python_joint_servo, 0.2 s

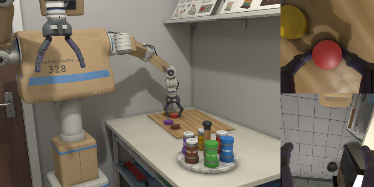R joints 142 -3 -121 69 -83 59 61, 394 -114 468, 0 0 -100, 0 100 0, 126, tips 0 -74 146, 0 74 147. L joints 104 132 -140 65 -45 -6 -108, -162 714 24, -17 18 -97, 74 68 0, 52, tips 0 34 146, 0 -34 146. Torso joints 617. Base. Camera 1365 -340 568, -86 46 -21, 48 88 -4
right.servo_j([2.472, -0.053, -2.116, 1.209, -1.456, 1.029, 1.057])
right.gripper.move(0.126)
right.move_thumb(0.000, -0.074, 0.146)
right.move_index(0.000, 0.074, 0.147)
left.servo_j([1.809, 2.312, -2.447, 1.131, -0.786, -0.109, -1.887])
left.gripper.move(0.052)
left.move_thumb(0.000, 0.034, 0.146)
left.move_index(0.000, -0.034, 0.146)
torso.move(0.617)
base.move(0.000, 0.000, 0.000)

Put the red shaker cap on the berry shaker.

right.servo_j([2.472, -0.053, -2.116, 1.208, -1.457, 1.030, 1.056])
left.servo_j([1.805, 2.312, -2.445, 1.133, -0.789, -0.108, -1.885])
left.gripper.move(0.033)
left.move_thumb(0.000, 0.005, 0.136)
left.move_index(0.000, 0.006, 0.130)
